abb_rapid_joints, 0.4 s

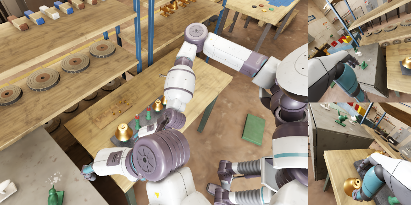R joints 124 21 -113 119 -134 69 -82, 613 110 80, 0 0 -100, 97 25 0, 64, tips 22 15 153, 34 101 155, 9 100 155. L joints 107 75 -44 123 75 -102 54, 593 399 437, 0 -1 -100, -97 -24 0, 119, tips 21 14 152, 30 -130 154, 6 -130 154. Torso joints 440. Base. Camera 445 544 992, 20 -61 -77, -94 -34 3
T_ROB_R: MoveAbsJ [124.0,21.0,-112.9,119.3,-133.9,69.4,-82.0], vmax, fine, tool0;
T_ROB_R: g_MoveTo 64.5;
T_ROB_R: Set_thumb [21.5,15.4,153.3];
T_ROB_R: Set_index [33.9,100.8,154.9];
T_ROB_R: Set_middle [9.0,99.8,154.8];
T_ROB_L: MoveAbsJ [106.9,75.0,-44.2,123.2,75.1,-101.6,53.8], vmax, fine, tool0;
T_ROB_L: g_MoveTo 119.0;
T_ROB_L: Set_thumb [21.5,13.7,151.9];
T_ROB_L: Set_index [29.9,-129.6,153.6];
T_ROB_L: Set_middle [5.8,-130.1,154.5];
Set_torso [440.2];
Set_base [0.0,0.0,0.0];

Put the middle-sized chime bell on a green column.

T_ROB_R: MoveAbsJ [120.9,20.5,-114.5,118.0,-137.7,68.6,-80.7], vmax, fine, tool0;
T_ROB_R: g_MoveTo 50.5;
T_ROB_R: Set_thumb [21.6,21.8,153.3];
T_ROB_R: Set_index [33.9,92.1,154.9];
T_ROB_R: Set_middle [9.0,90.9,154.8];
